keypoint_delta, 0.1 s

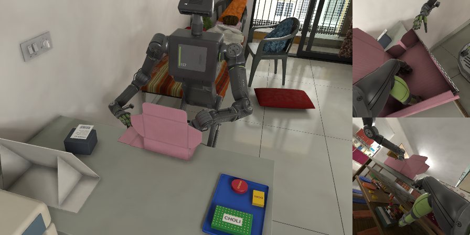R -233 987 1384, 42 58 -70, 31 -82 -49, 96, tips 15 -12 123, 21 105 124, 4 106 125, -12 107 122, -27 101 104. L 43 907 1125, -2 100 -1, 96 2 -28, 77, tips 15 1 124, 21 -90 126, 4 -92 125, -13 -93 121, -28 -95 107. Base. Camera 1703, 1 55 84, 100 -3 0

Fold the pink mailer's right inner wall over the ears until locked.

R513504461499501500499501499t500501500i500499500m500499500r500499500l499503499 L503513501493501503501499501t500498501i500497500m500500500r500500500l500500501 B500500500
